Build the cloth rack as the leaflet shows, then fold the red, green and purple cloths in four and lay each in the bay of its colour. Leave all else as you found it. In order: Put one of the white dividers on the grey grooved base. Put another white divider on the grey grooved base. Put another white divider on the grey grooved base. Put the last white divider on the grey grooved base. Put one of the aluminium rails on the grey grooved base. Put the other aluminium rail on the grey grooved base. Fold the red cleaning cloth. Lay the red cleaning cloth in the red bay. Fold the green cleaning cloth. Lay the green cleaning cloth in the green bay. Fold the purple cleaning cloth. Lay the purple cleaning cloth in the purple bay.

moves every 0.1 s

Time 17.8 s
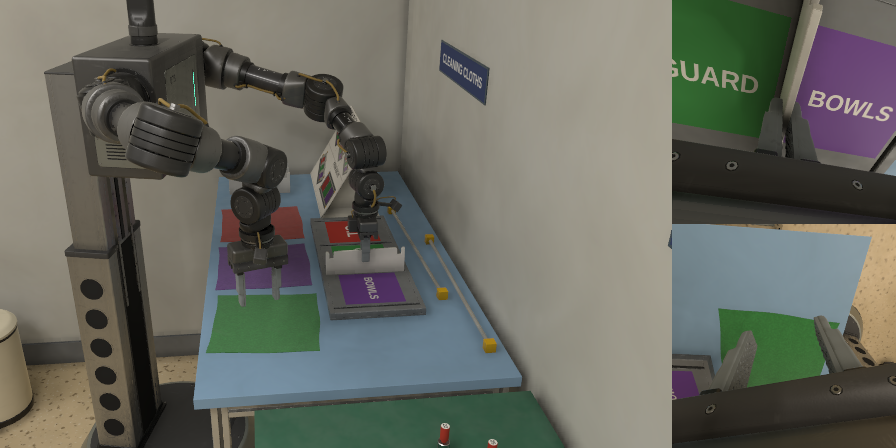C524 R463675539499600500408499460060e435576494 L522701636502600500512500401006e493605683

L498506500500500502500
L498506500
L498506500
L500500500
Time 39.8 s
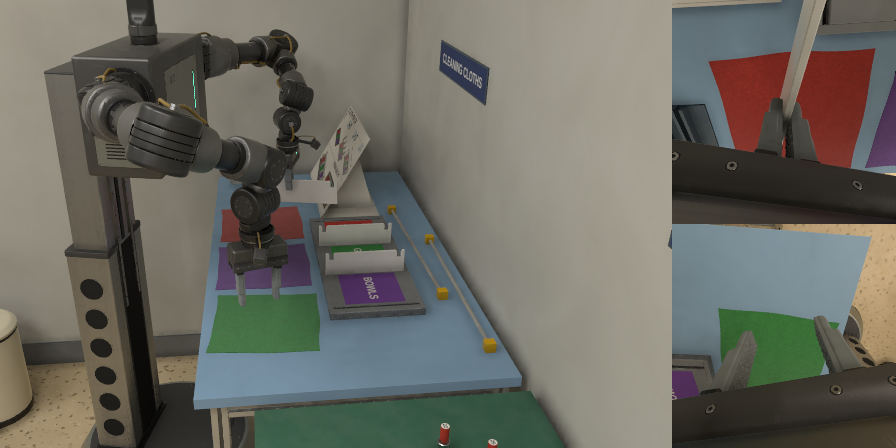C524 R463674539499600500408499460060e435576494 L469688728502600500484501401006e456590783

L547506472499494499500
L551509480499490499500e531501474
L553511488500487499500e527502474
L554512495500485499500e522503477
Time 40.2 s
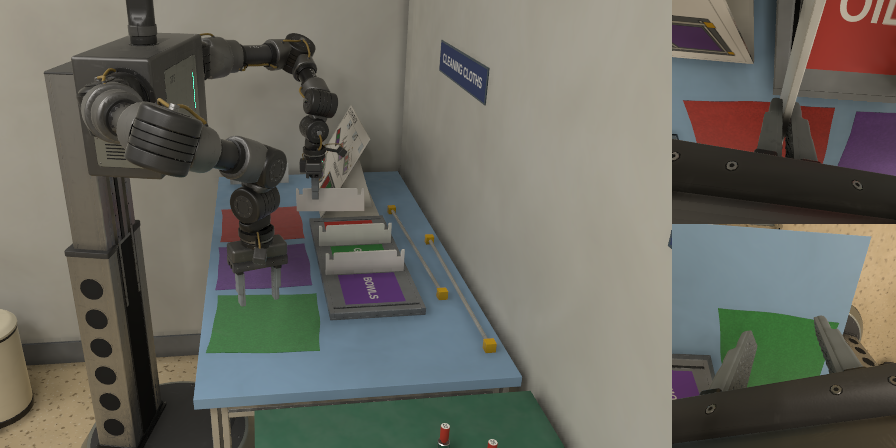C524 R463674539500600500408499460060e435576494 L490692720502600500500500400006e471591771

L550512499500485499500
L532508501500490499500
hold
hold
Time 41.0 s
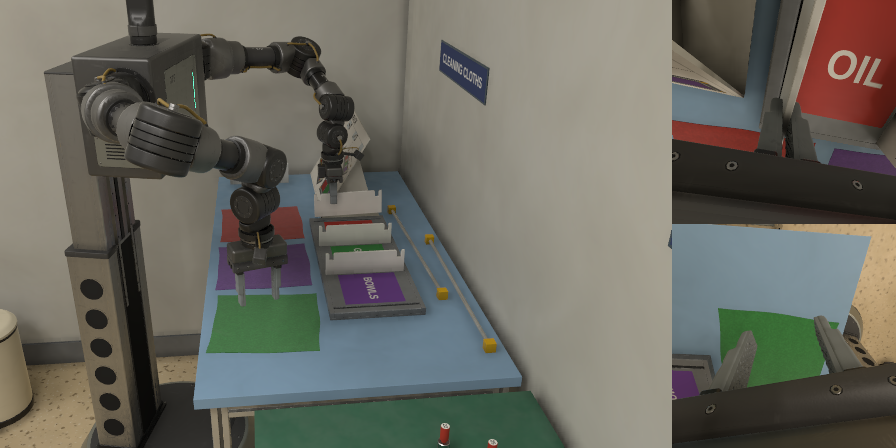C524 R463674539499600500408499460060e435576494 L501695720503600501512500401006e475593765

L499504500
L499505500
L499505500
L499505500
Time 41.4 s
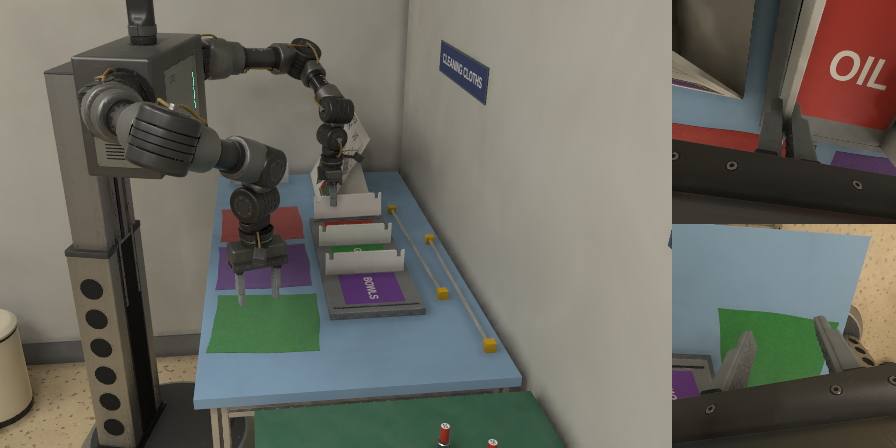C524 R463674539500600500408499460060e435576494 L501697720502600501512500401006e475594765

L499505500
L499505500
L499505500
L497503500
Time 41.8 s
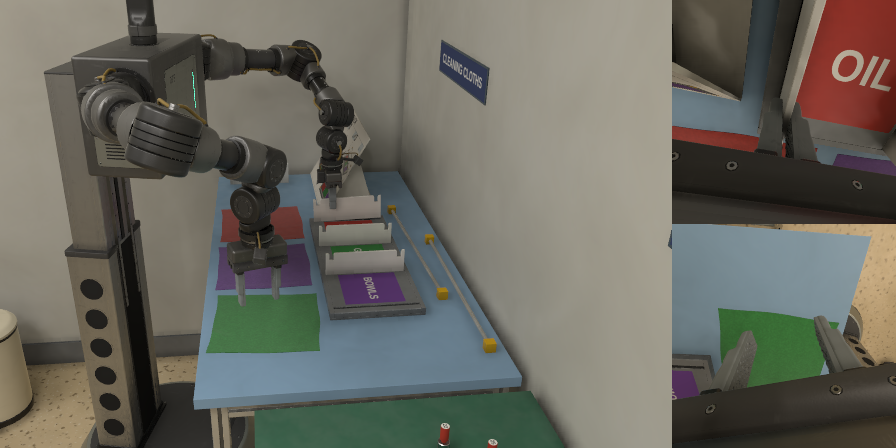C524 R463674539500600500408499460060e435576494 L500699720502600500512500401006e475596765

L496502500
L496502500
L497504500500500502500
L498505500500500504500
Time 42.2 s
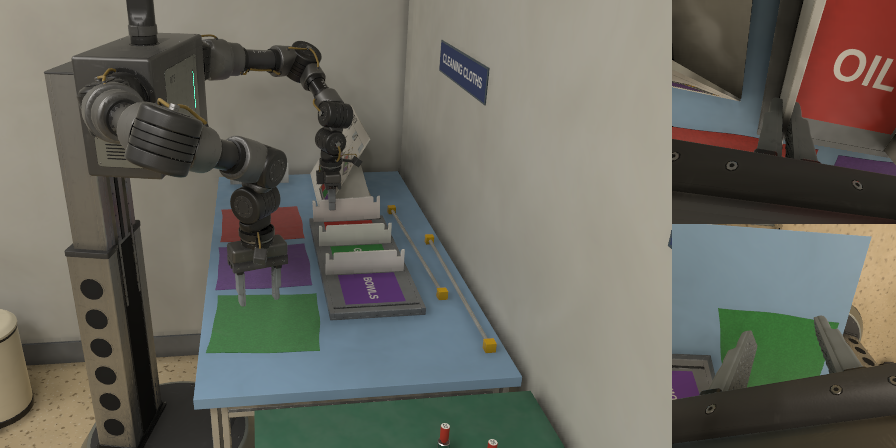C524 R463674539499600500408499460060e435576494 L500701720502600500512500401006e475596765

L498505500500500504500
L498505500500500503500
L498506500
L498506500
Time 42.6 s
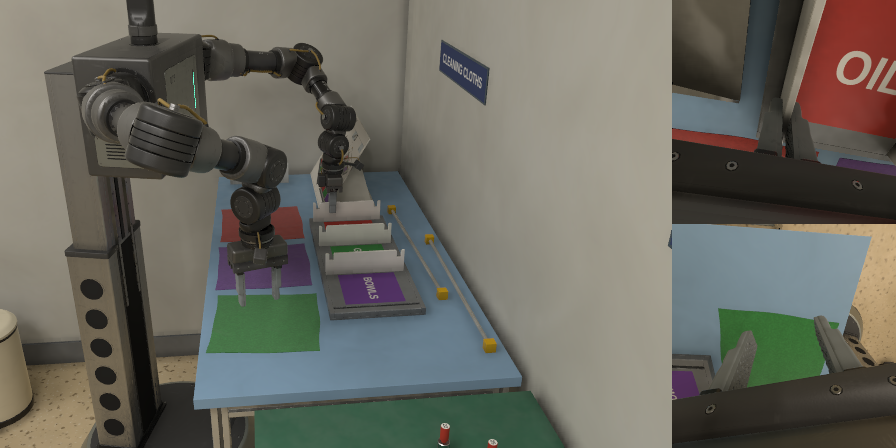C524 R463674539499600500408499460060e435576494 L500703720499600500512501401006e476598763

L498505500
L499499500500500500500
hold
hold
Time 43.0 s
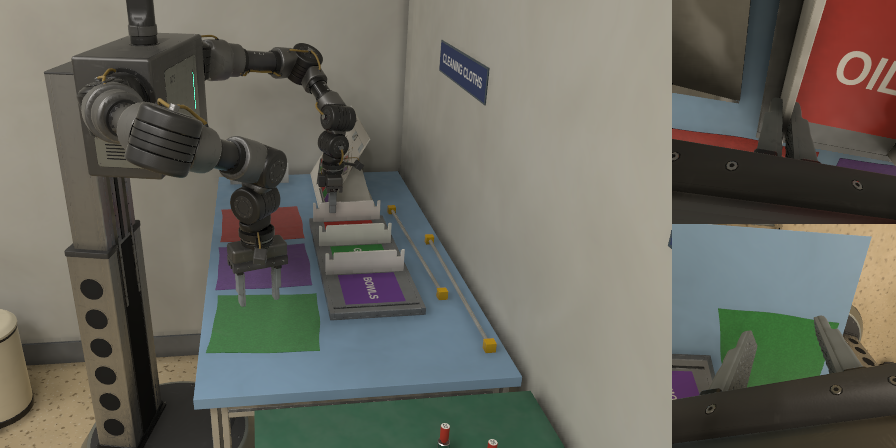C524 R463675539499600500408499460060e435576494 L500703720499600500512501401006e476598763

hold
hold
hold
L498500500500500501528
hold
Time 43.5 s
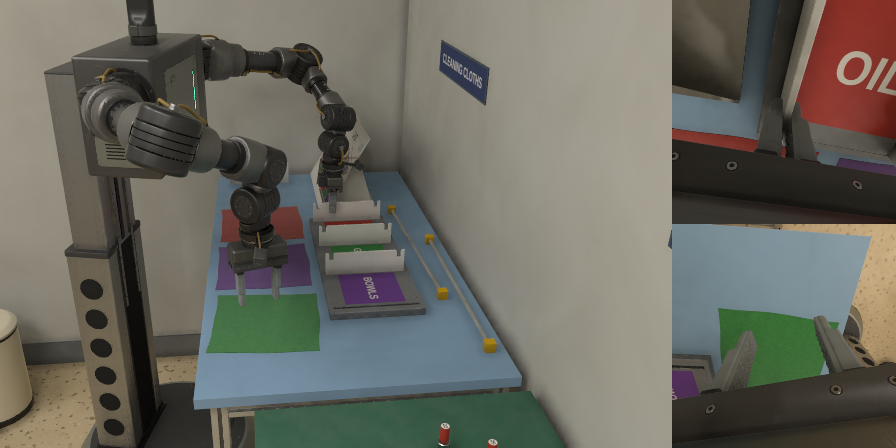C524 R463674539499600500408499460060e435576494 L500703720499600500512501401011e476598763

hold
hold
hold
L500500500
L500495500
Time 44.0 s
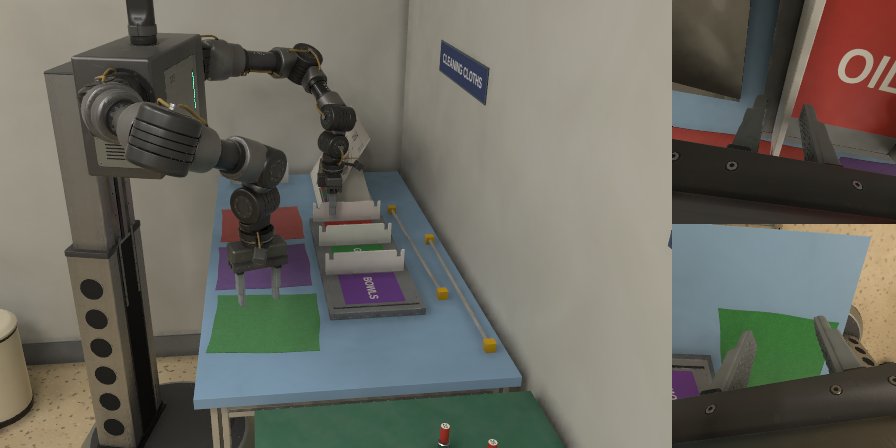C524 R463674539499600500408499460060e435576494 L499703720499600500512501401034e476598763

L500482500
L500469500
L499465500
L492470504
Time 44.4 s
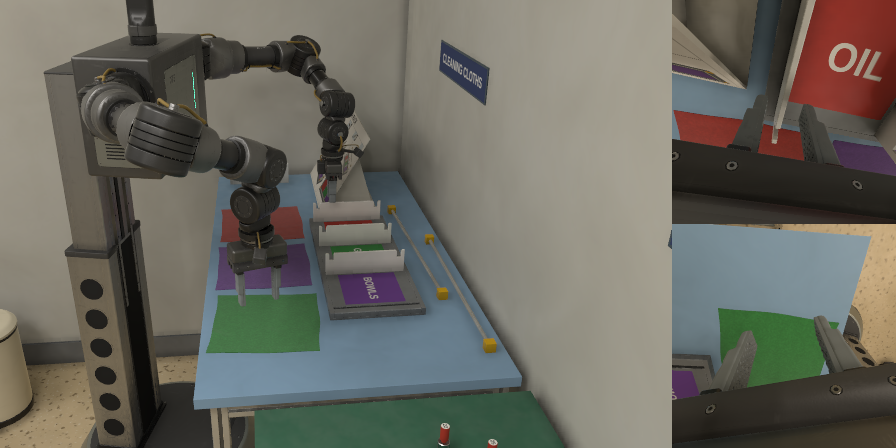C524 R463674539500600500408499460060e435576494 L499691720499600500512500401034e475592766

L476482515
L462493526
L456498532
L457498535e458496535
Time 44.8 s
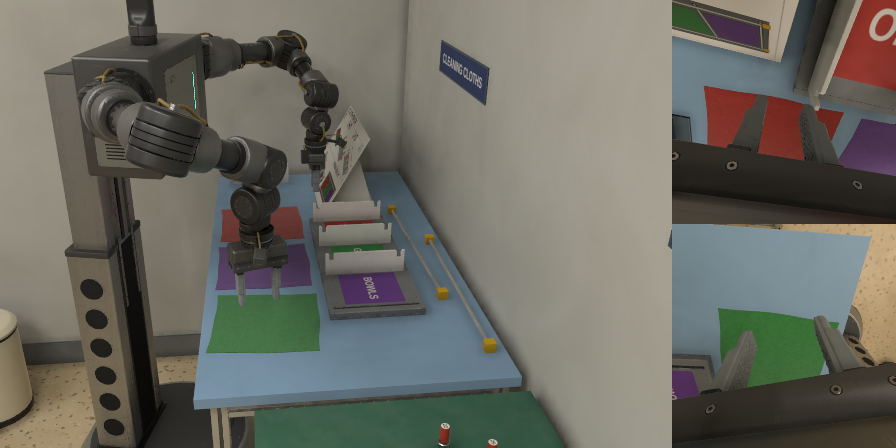C524 R463674539499600500408499460060e435576494 L484687731499600500512500401034e464590777

L460498538
L463497539
L465498541
L468498544
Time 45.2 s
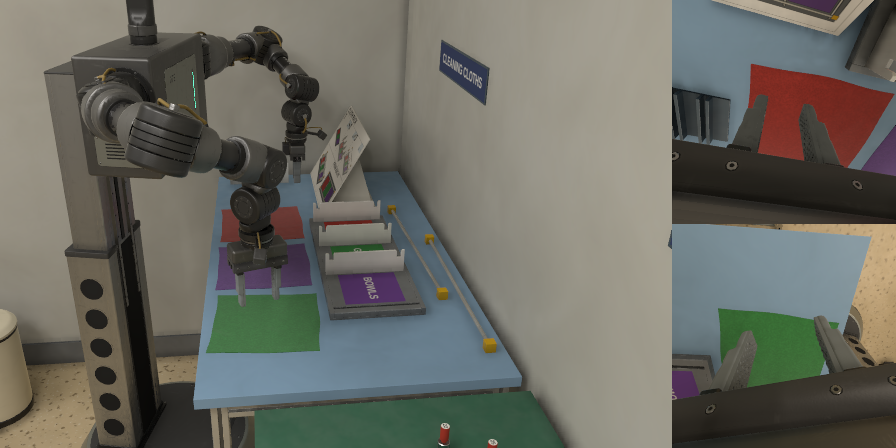C524 R463675539499600500408499460060e435576494 L470686748499600500512500401034e443589791

L470498547
L471497547500501500500
L472497547
L473497546500500500500
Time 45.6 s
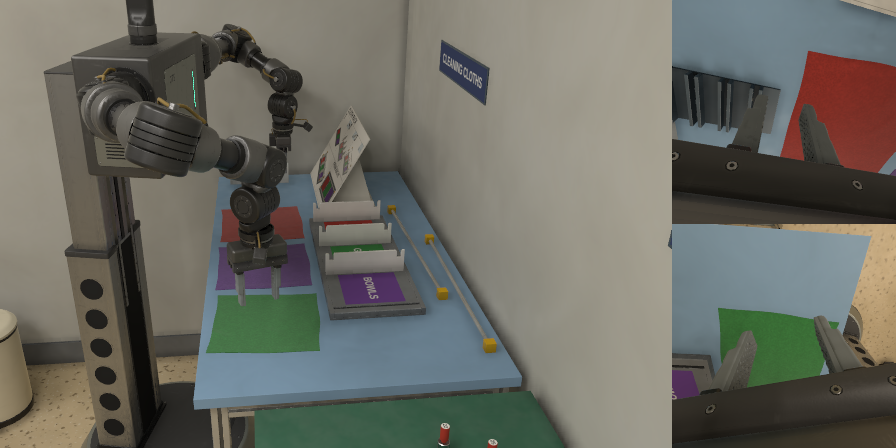C524 R463674539500600500408499460060e435576494 L458685767499600500511500401034e418588798

L472497546e444502504
L472498546e447504501
L472498547500500500500e453505498
L472498547
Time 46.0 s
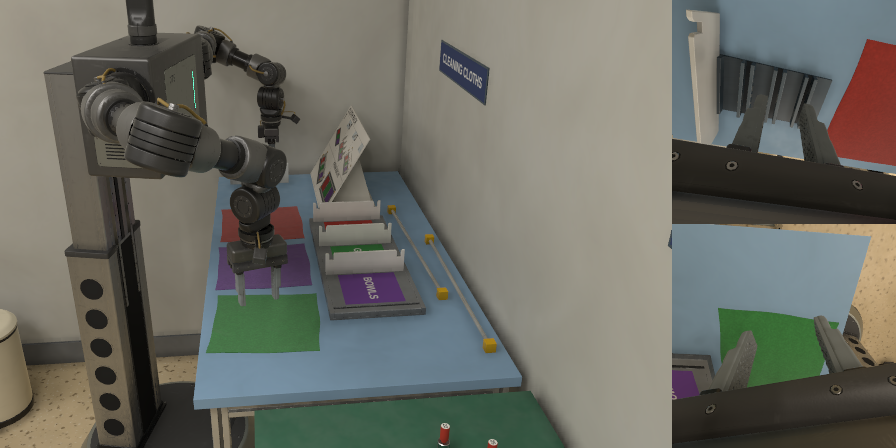C524 R463674539500600500408500460060e435576494 L447684787499600499512499401034e396589799

L472497547
L472497546
L473497546
L477498540e482500496
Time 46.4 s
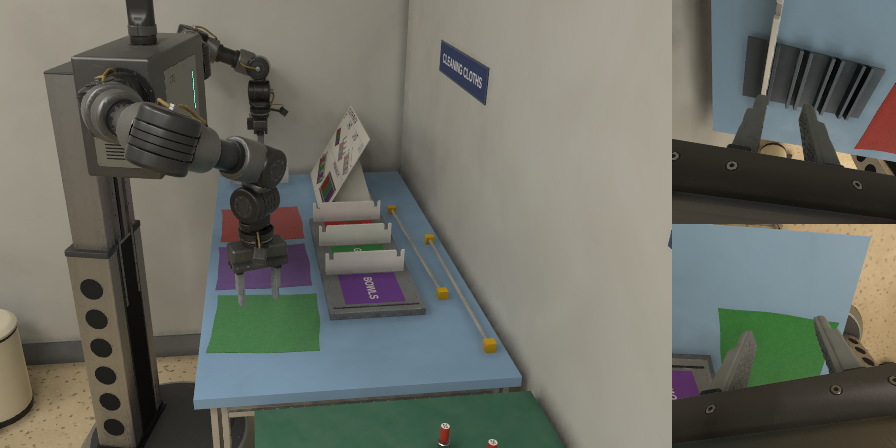C524 R463674539500600500408500460060e435576494 L435683806499600499512499401034e383588798

L486499523e489500497
Le497501499
hold
hold
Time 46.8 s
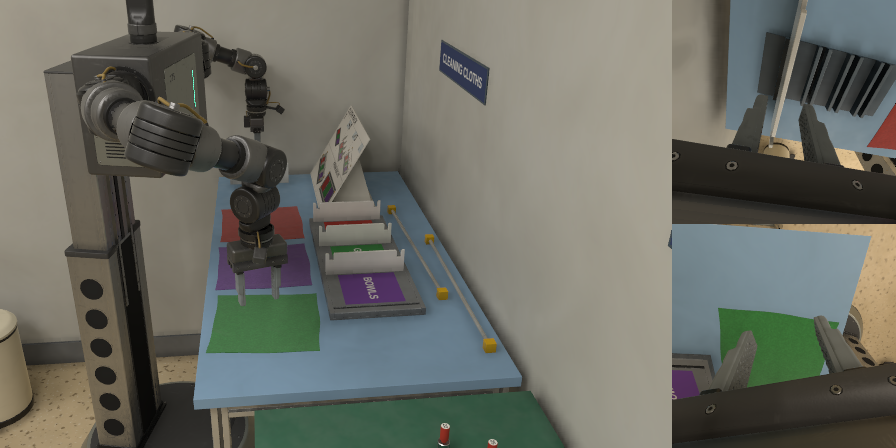C524 R463674539500600500408500460060e435576494 L433683810499600500512500401034e381588797

hold
hold
L501518501
L501537500
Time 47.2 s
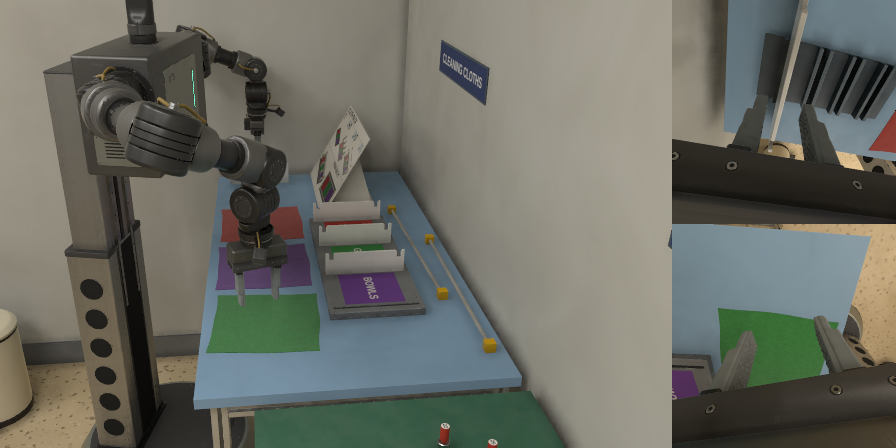C524 R463674539500600500408500460060e435576494 L433688810499600500512500401034e382589797

L501548500e518512503
L501547500e520514503
L501530501e514508502
hold
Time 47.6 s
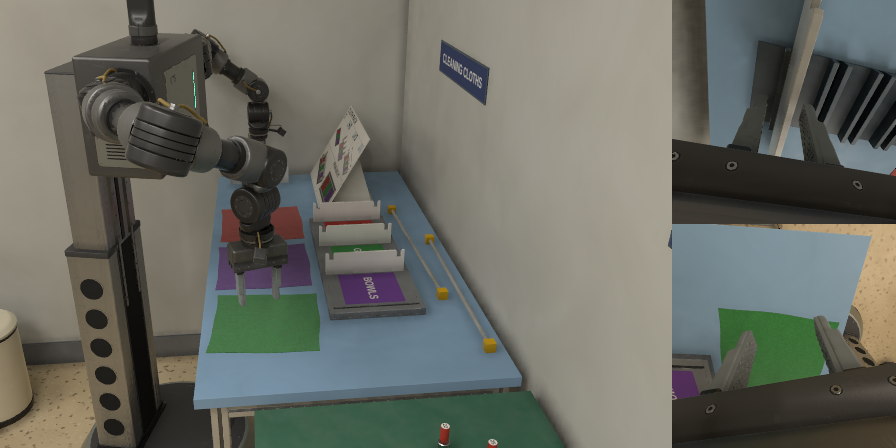C524 R463674539499600500408499460060e435576494 L434703810499600500511500401034e390593799

hold
hold
hold
hold
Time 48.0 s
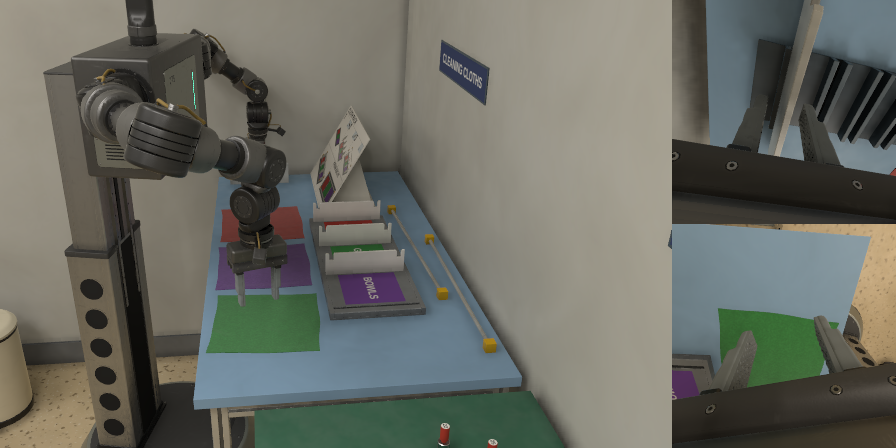C524 R463674539500600500408500460060e435576494 L434703810499600500512500401034e390593799

hold
L501501499
hold
hold
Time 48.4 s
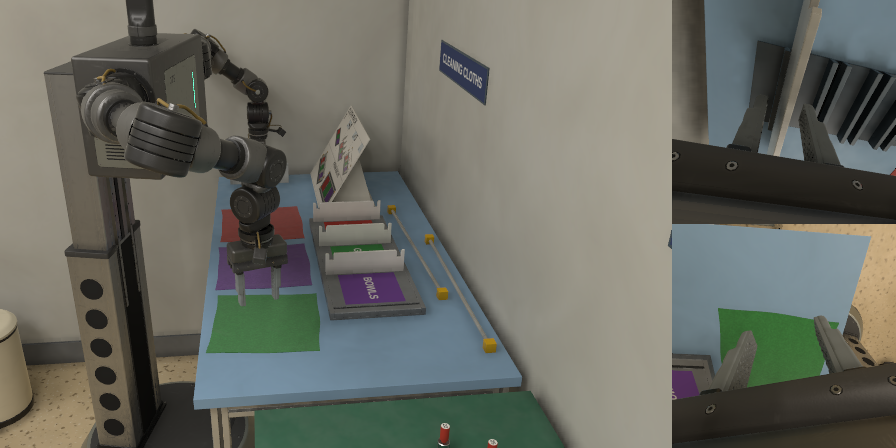C524 R463674539500600500408499460060e435576494 L434703810499600500512500401034e390593799

hold
L500500500500500500467
hold
hold
hold
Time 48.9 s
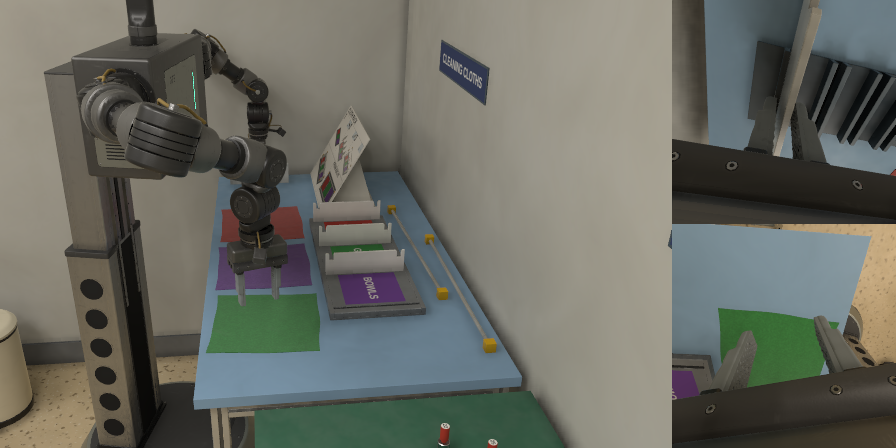C524 R463674539500600500408499460060e435576494 L434703810499600500512500401016e390593799

hold
hold
L500498500
L500487500
L500475500
